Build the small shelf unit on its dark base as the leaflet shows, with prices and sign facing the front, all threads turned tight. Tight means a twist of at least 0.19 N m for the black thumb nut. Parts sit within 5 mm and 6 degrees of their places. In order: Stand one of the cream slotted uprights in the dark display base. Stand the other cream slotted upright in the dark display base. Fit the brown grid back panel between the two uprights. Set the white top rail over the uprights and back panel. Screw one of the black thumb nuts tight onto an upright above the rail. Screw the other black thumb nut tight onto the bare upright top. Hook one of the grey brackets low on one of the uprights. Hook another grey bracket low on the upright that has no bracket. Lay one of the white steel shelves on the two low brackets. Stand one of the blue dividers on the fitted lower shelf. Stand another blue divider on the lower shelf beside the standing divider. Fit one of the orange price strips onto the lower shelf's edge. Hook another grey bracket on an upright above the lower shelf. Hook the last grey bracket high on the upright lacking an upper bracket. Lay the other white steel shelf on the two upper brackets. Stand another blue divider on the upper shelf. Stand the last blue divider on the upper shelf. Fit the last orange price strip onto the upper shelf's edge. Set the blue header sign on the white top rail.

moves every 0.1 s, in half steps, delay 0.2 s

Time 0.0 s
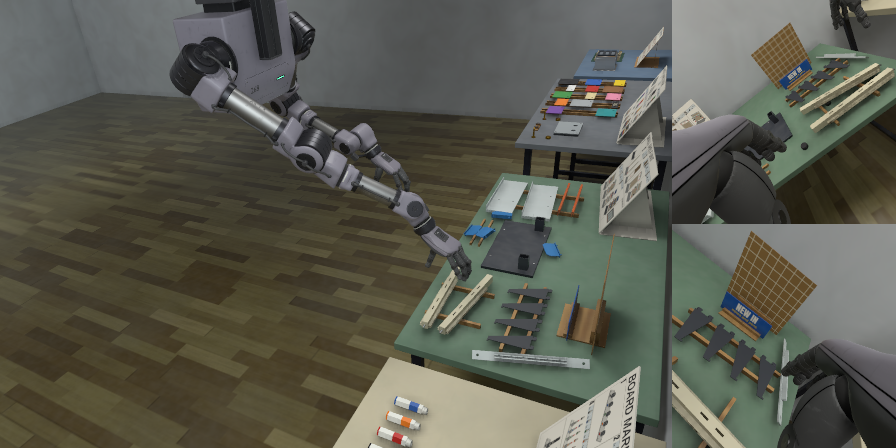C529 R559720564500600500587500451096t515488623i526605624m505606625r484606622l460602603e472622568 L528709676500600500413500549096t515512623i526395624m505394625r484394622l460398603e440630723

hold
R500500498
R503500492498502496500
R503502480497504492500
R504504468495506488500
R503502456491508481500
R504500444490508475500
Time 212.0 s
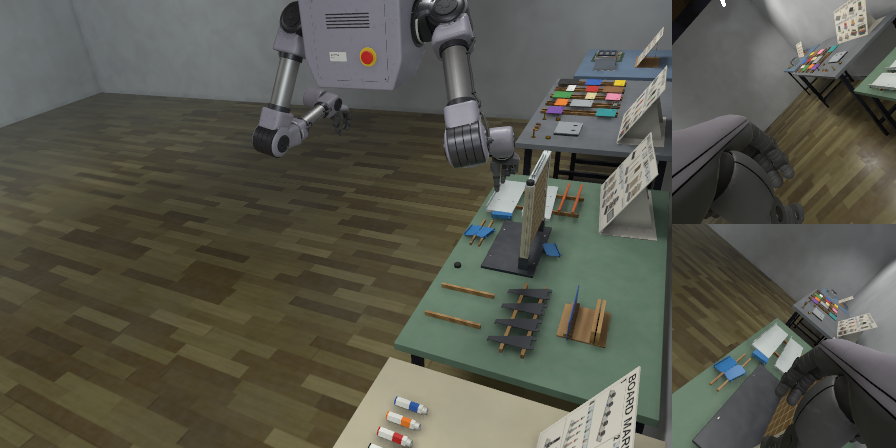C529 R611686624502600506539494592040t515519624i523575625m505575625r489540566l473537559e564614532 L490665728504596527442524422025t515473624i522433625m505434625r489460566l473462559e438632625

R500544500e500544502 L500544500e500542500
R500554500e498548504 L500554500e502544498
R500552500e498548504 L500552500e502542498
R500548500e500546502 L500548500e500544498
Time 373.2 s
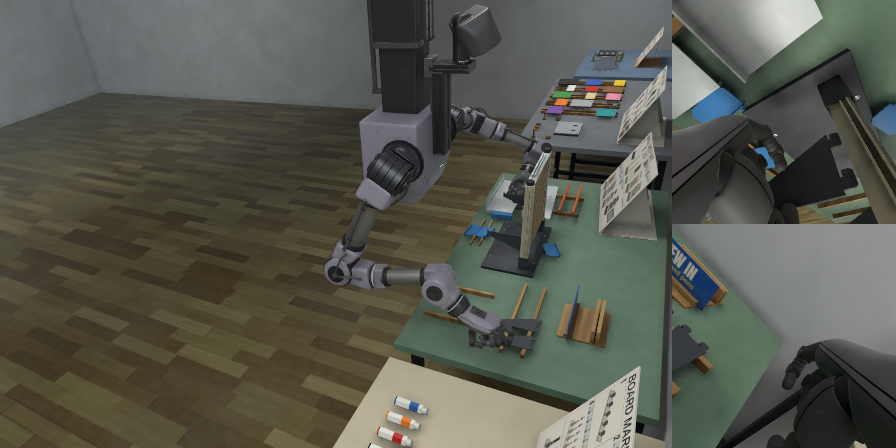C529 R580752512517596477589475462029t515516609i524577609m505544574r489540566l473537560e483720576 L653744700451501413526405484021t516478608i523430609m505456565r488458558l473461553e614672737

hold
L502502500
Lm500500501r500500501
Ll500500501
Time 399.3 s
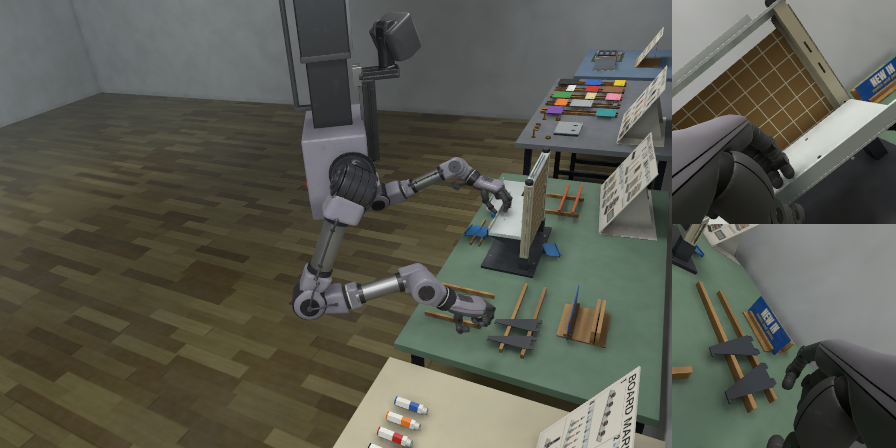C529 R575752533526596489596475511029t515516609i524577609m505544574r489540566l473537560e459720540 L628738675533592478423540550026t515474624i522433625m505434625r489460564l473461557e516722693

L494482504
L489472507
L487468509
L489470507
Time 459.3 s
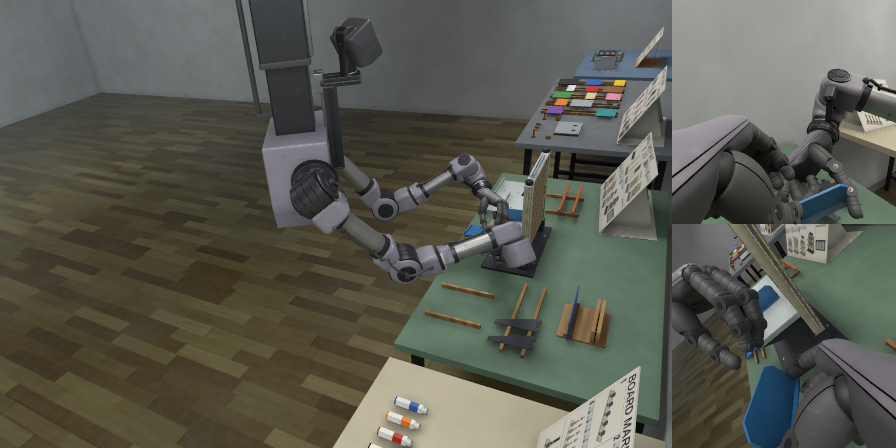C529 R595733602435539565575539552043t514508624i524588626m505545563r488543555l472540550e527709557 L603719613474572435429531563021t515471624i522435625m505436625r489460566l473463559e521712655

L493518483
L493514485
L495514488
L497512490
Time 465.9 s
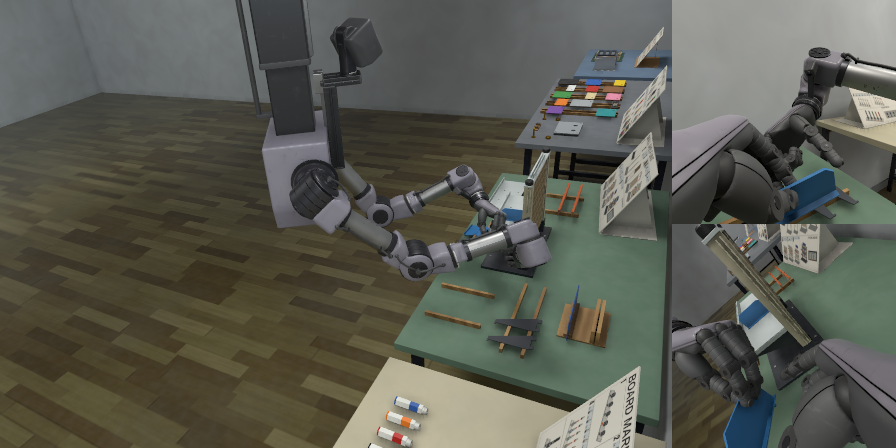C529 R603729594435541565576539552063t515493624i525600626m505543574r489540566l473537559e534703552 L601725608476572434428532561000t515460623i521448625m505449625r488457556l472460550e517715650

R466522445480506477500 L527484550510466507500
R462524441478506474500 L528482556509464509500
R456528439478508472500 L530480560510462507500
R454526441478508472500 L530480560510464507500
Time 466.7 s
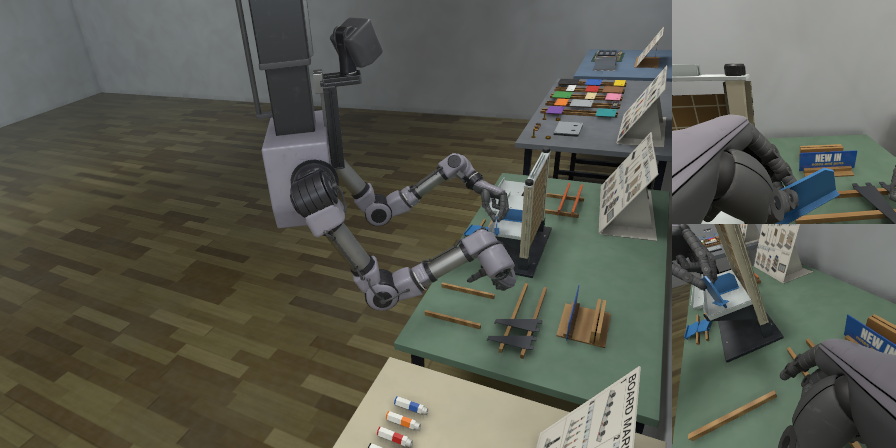C529 R589740571463577552592522533063t515493624i525600626m505543574r489540566l473537559e508722545 L613719629499578438405519525000t515460623i521448625m505449625r488457556l472460550e516716655

R448522442476508474500 L530480562510462505500
R448520442474508474500 L532480562508462505500
R448518444474508476500 L530484560508462505500t504473487m500516490
R448518444474508476500 L530486560508460505500
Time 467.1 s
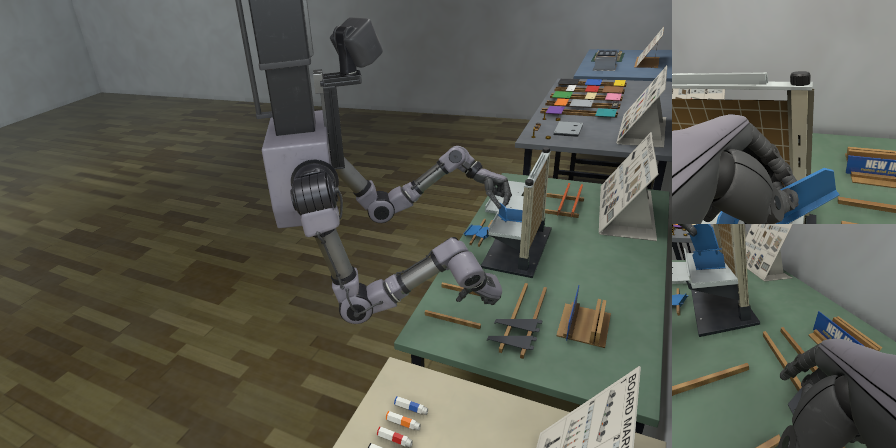C529 R579745558482591538597509524063t515493624i525600626m505543574r489540566l473537559e488728540 L620714643512582444401513498000t515460623i521448625m505449625r488457556l472460550e518714658

R446516444474508476500 L530492556506460504500
R444514444474508476500 L530498554506462504500
R442514446471508478500 L530504552508462505500
R442514446471508478500 L531510550508460505500
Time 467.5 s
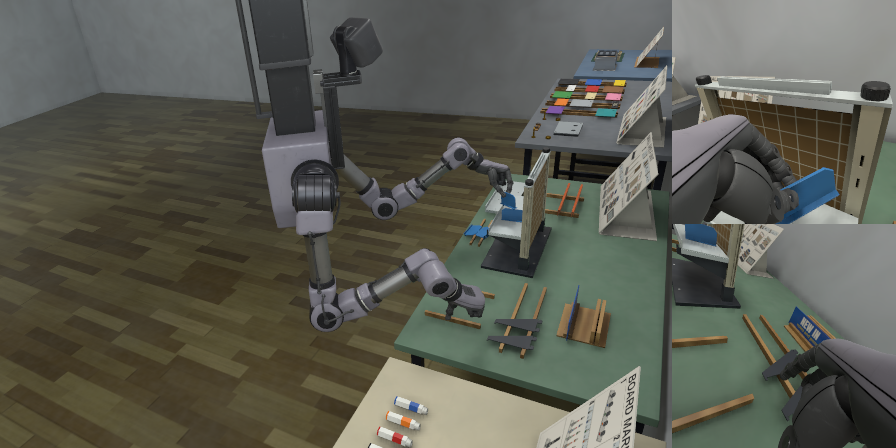C529 R568749546501598520598495517063t515493624i525600626m505543574r489540566l473537559e468729537 L627711657524585453405511471000t515460623i521448625m505449625r488457556l472460550e522712658

R445512452473508478500 L529520546506460506500
R451508458475506480500 L527526540506462506500
R462506467481504485500 L529532538506462506500
R472504476487502489500 L529538538506462506500
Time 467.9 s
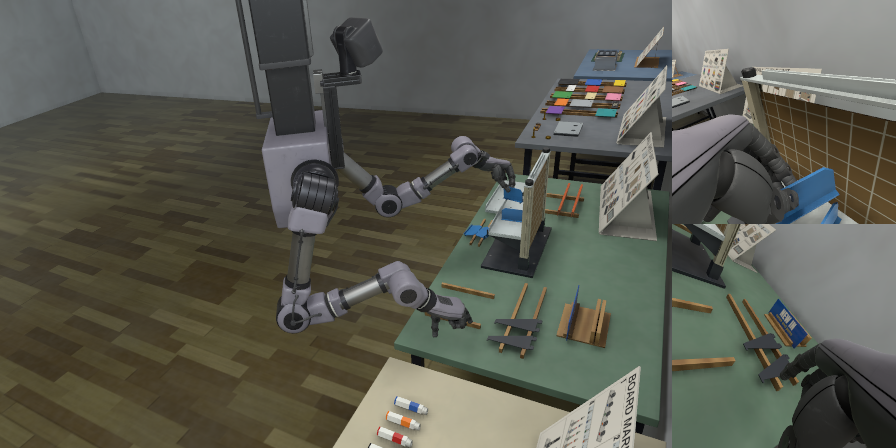C529 R557751533518598500597482514063t515493624i525600626m505543574r489540566l473537559e446724534 L634713668532588464416509446000t515460623i521448625m505449625r488457556l472460550e525709657

R485502487492502493500 L530542534506464506500
L526538532508466505500
L520530525506472502500
L515520517504480502500
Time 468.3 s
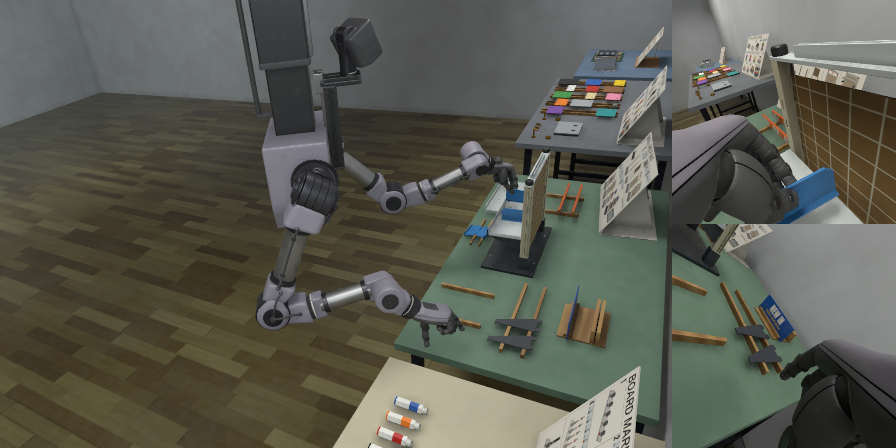C529 R550752528527596489596475514063t515493624i525600626m505543574r489540566l473537559e435720533 L640721677536590477433507426000t515460623i521448625m505449625r488457556l472460550e529705655

L507512509
L502504502502496500500
hold
hold
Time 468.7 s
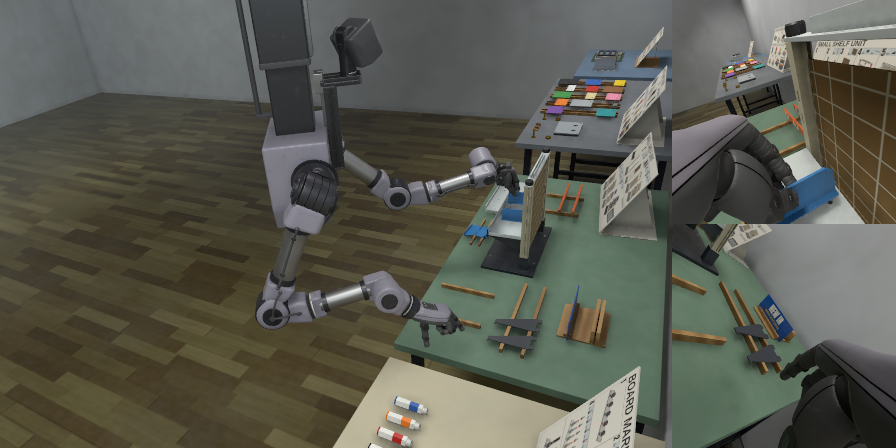C529 R551752528527596489596475514063t515493624i525600626m505543574r489540566l473537559e435720533 L643725681537592485445509417000t515460623i521448625m505449625r488457556l472460550e533702655

hold
hold
L500504500500502498500
L502508500
L502510500500502498500
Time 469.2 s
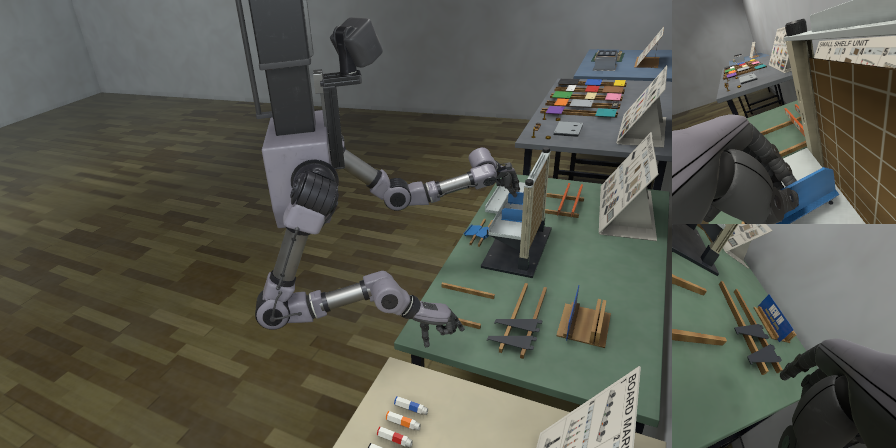C529 R551752528527596489596475514063t515493624i525600626m505543574r489540566l473537559e435720533 L643725681537592486446509417000t515460623i521448625m505449625r488457556l472460550e533702654

L502510500500504498500
L500512500
L500512502
L500512500
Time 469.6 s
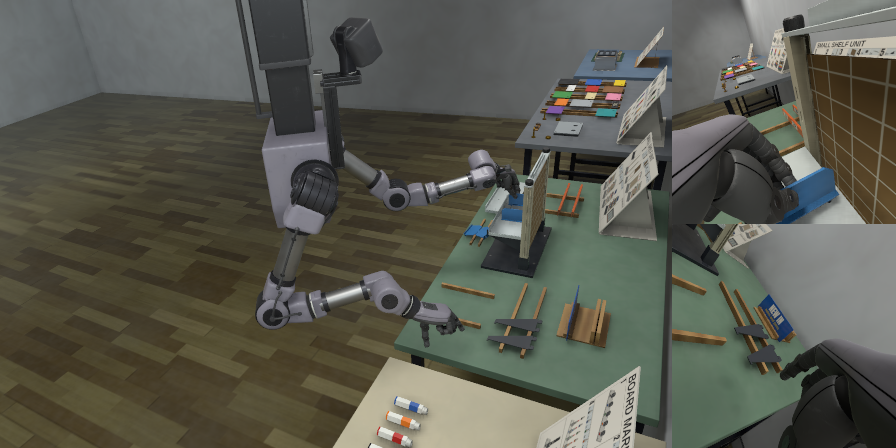C529 R551752528527596489596475514063t515493624i525600626m505543574r489540566l473537559e435720533 L643727681539591485444510418000t515460623i521448625m505449625r488457556l472460550e532703655

L500512500
L500510500
L500506500
hold
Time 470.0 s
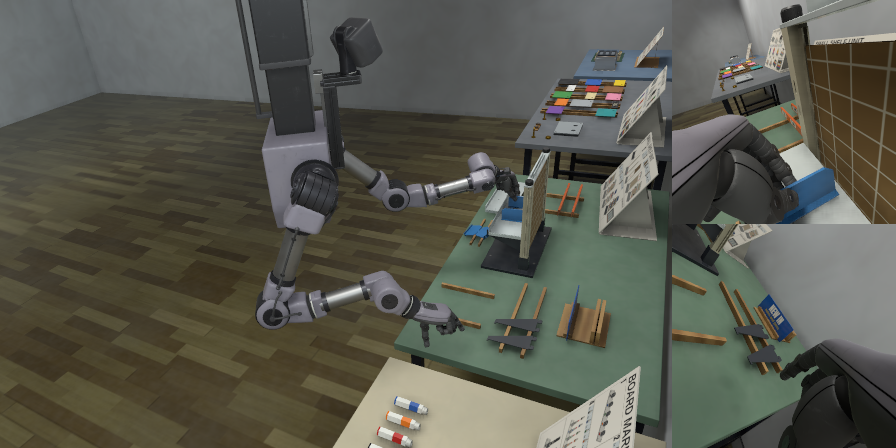C529 R551752528527596489596475514063t515493624i525600626m505543574r489540566l473537559e435720533 L643730681539591485444510418000t515460623i521448625m505449625r488457556l472460550e531703655

L500502500
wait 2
Lt501486495i499507497m500508496
Lt499500500i500501500m500501500
Lt500501500i500499500m500499500
hold
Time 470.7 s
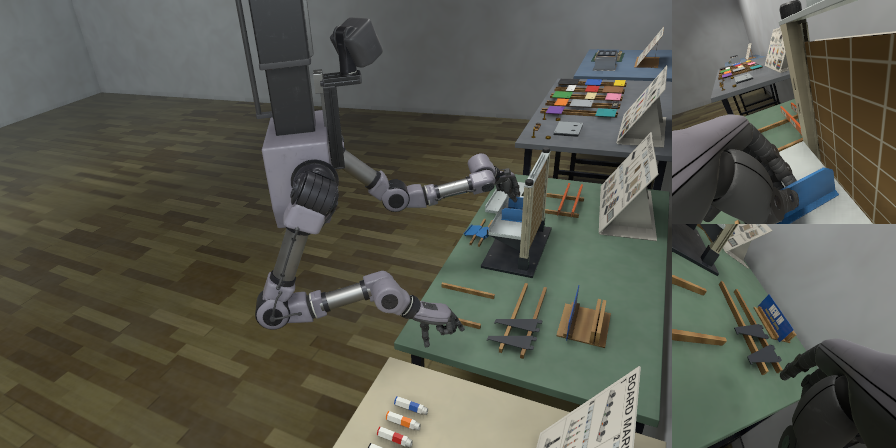C529 R551752528527596489596475514063t515493624i525600626m505543574r489540566l473537559e435720533 L644731681539591485444510418000t515461624i521447625m505449625r488457556l472460550e531704655

Lt500500499i500499499m500499499
Li500499500m500499500
Lt500504500i500495500m500495500
Lt500510500i501491500m500487500r500502504l500501504
Lt500509501i501492500m500489500r500501505l501503505
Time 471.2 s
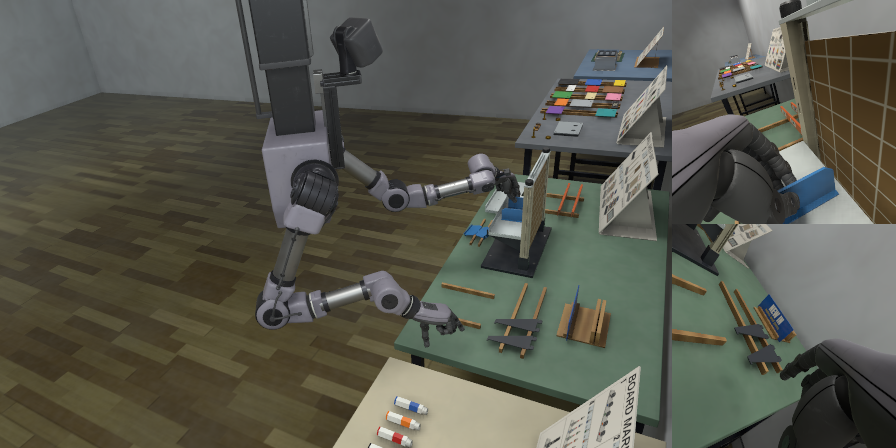C529 R551752528527596489596475514063t515493624i525600626m505543574r489540566l473537559e435720533 L643731681539591485444510418002t515463623i521445624m505447625r488457556l472460550e531704655

Lt500504501m500494501r500501505l501502506
Li500498501r500501505l500501505
Lr500501504
L498498500r500501504l500500502
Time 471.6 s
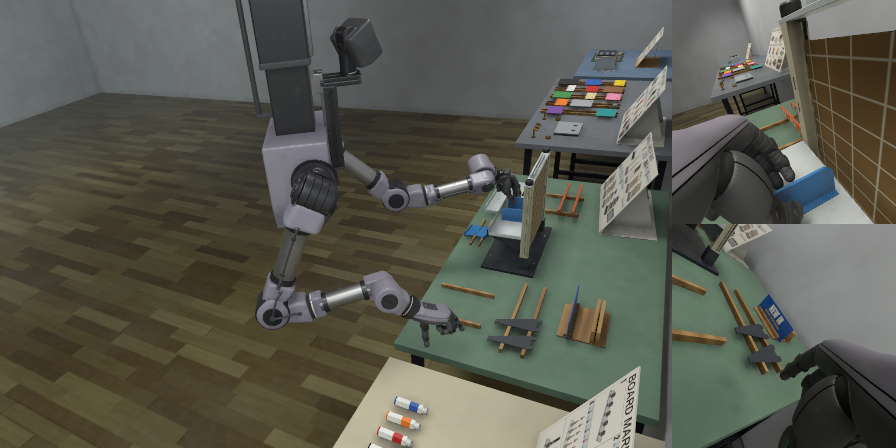C529 R551752528527596489596475514063t515493624i525600626m505543574r489540566l473537559e435720533 L643731681539591485444510418021t515472624i522437625m505436625r488458561l473463555e531704655

L496492502
L494484504l500500501
L490476505
L488472505
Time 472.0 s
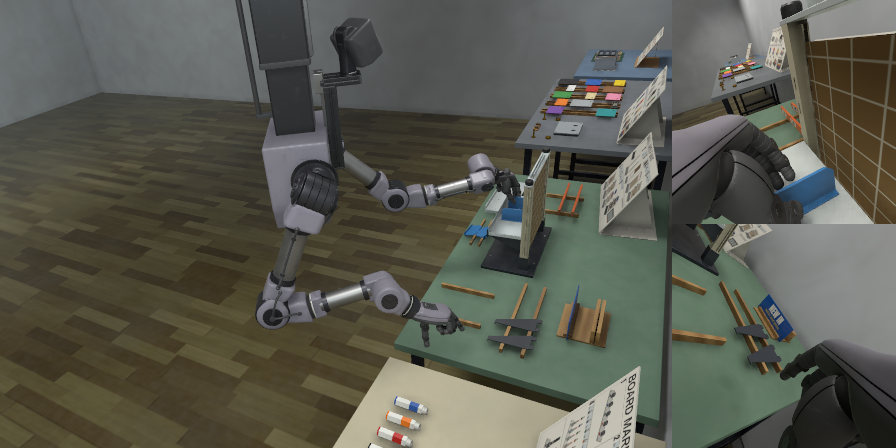C529 R551752528527596489596475514063t515493624i525600626m505543574r489540566l473537559e435720533 L643730681539591485444510418020t515471624i522436625m505436626r489460566l473463559e531704655

L488474503
L492480503
hold
L500498500
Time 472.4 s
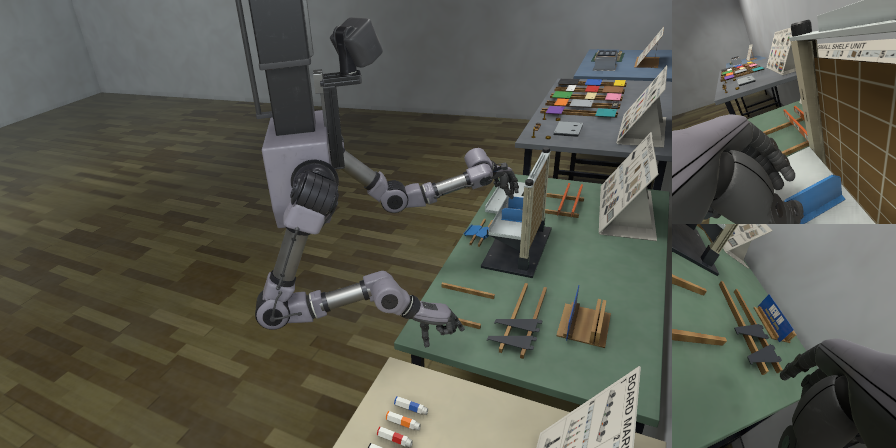C529 R551752528527596489596475514063t515493624i525600626m505543574r489540566l473537559e435720533 L641725682539591485444510418020t515471624i522436625m505436626r489460566l473462560e530705655

hold
hold
hold
L489496515500506500500t500501500i500499500m500498500
L478494533502510502500t500503500i500497500m500497500
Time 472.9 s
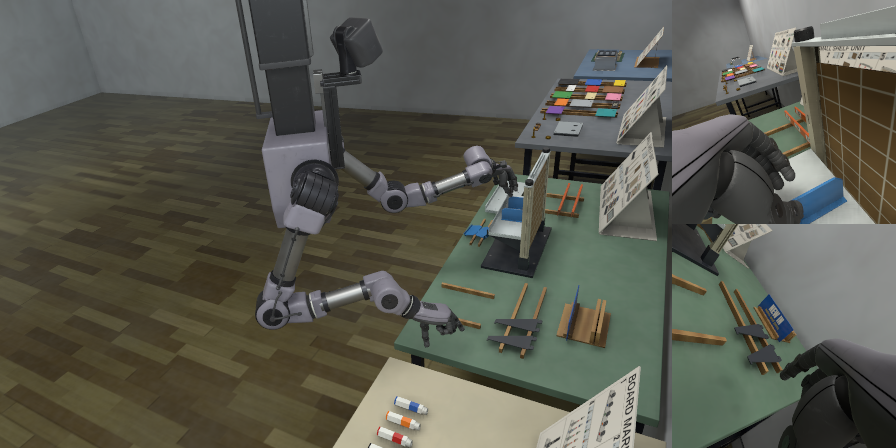C529 R551752528527596489596475514063t515493624i525600626m505543574r489540566l473537559e435720533 L640724682539591485444510418020t515471624i522436625m505436626r489460566l473462560e530705656

L464498554506514504500
L455504567506518504500
L450512579506520504500
L448520587508520507500
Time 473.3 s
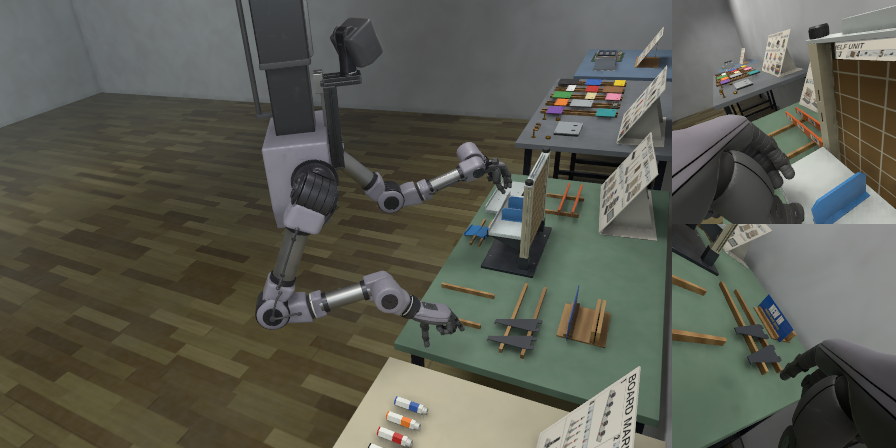C529 R551752528527596489596475514063t515493624i525600626m505543574r489540566l473537559e435720533 L635723690536592484437511423025t515473624i522433625m505433626r489460566l473462560e527707661

L450528591507520509500
L450532591505520508500
L450534589506520506500
L448536591508520507500
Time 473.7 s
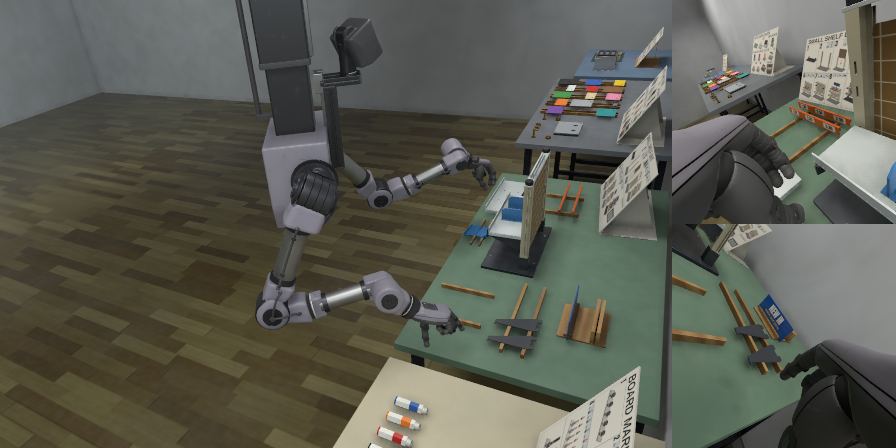C529 R551752528527596489596475514063t515493624i525600626m505543574r489540566l473537559e435720533 L624728708529594484426511434026t515474624i522433625m505433626r489460566l473462560e518712678

L446534588508520507500
L446530586505520508500
L444530588505520508500
L444528586506520506500
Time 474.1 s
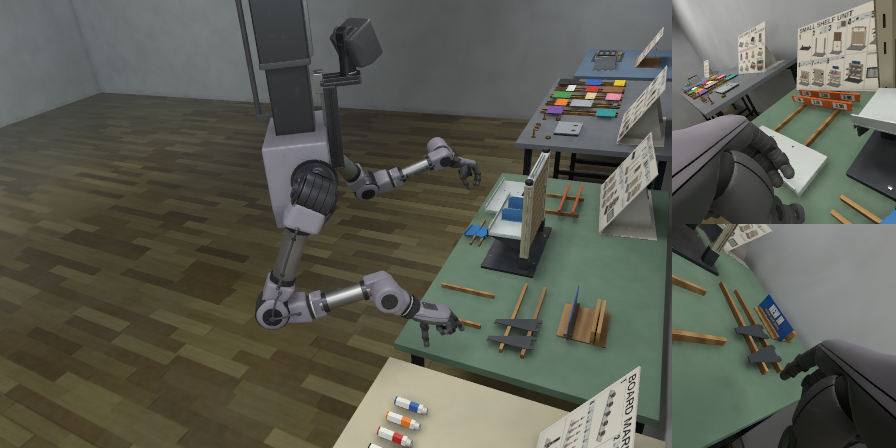C529 R551752528527596489596475514063t515493624i525600626m505543574r489540566l473537559e435720533 L613735727522596485416510446026t515474624i522433625m505433626r489460566l473462560e507711696

L440528584508522507500
L438528584508522507500
L438528582508522507500
L438526580508522507500
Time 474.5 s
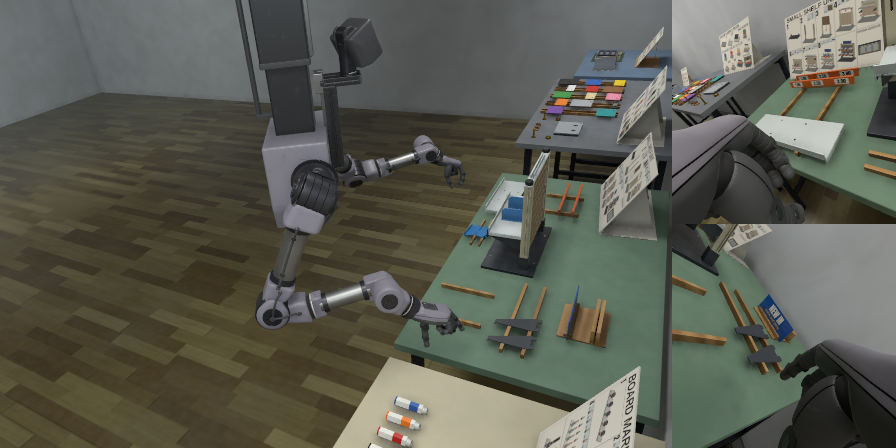C529 R551752528527596489596475514063t515493624i525600626m505543574r489540566l473537559e435720533 L600741746514598487408508461026t515474624i522433625m505433626r489460566l473462560e496704712

L439524576506520506500
L443522566506516506500
L452518553504512504500
L465514536504508504500
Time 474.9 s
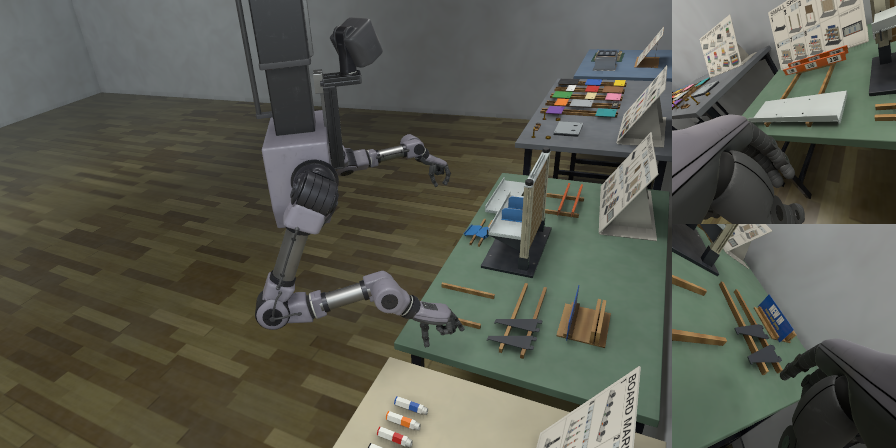C529 R551752528527596489596475514063t515493624i525600626m505543574r489540566l473537559e435720533 L587747762508599490403505476026t515474624i522433625m505433626r489460566l473462560e488696723

L483506519502504502500
hold
L500500500
hold
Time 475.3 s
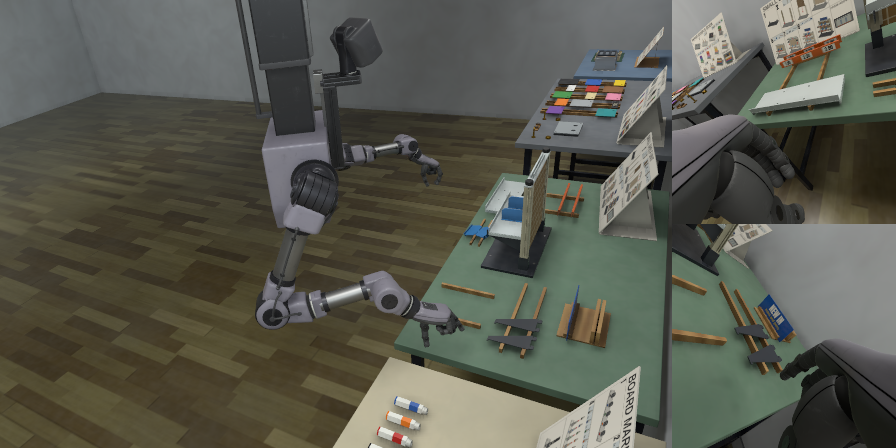C529 R551752528527596489596475514063t515493624i525600626m505543574r489540566l473537559e435720533 L581749769505600492402503481026t515474624i522433625m505433626r489460566l473462560e486692727

hold
B505503495
B514507485
B525512474
B535517464
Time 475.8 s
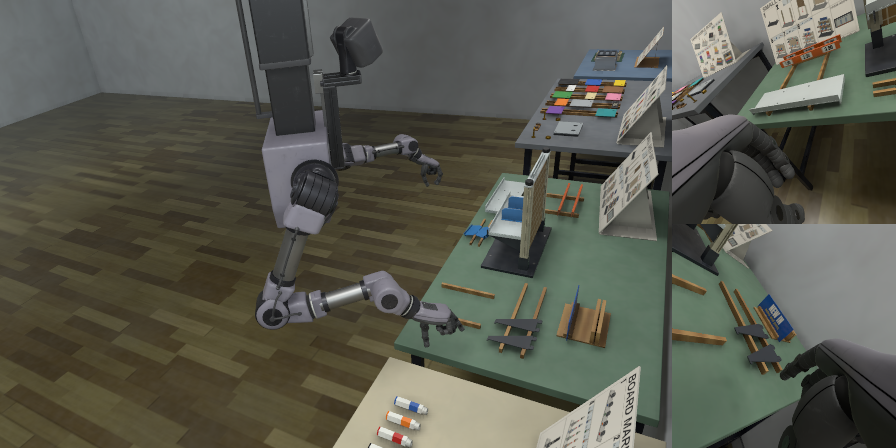C529 R550752528526596489596475514063t515493624i525600626m505543574r489540566l473537559e435720534 L581750769505600491402503481026t515474624i522433625m505433626r489460566l473462560e487692727

R506500500 B544521456
B551524449
B555525443
B560527438
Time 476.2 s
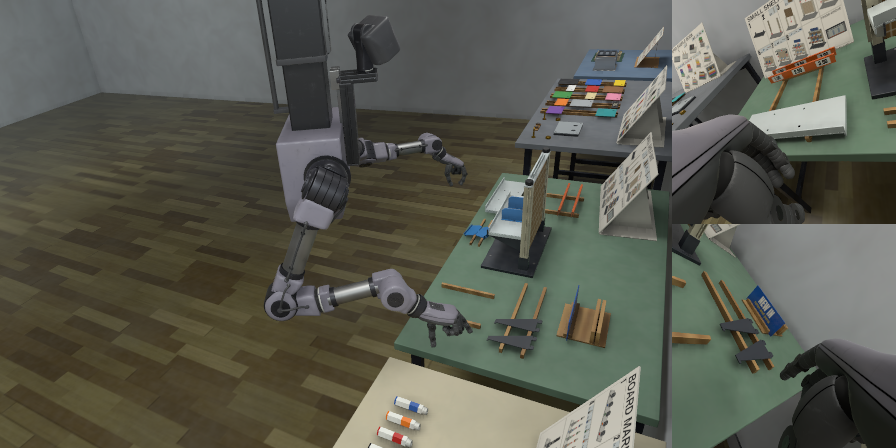C529 R556752526525596486597475504063t515493624i525600626m505543574r489540566l473537559e442720543 L611750763504600491400503491026t515474624i522433625m505433626r489460566l473462560e513692730

B562528436
B563528436
B559526440
B557525442
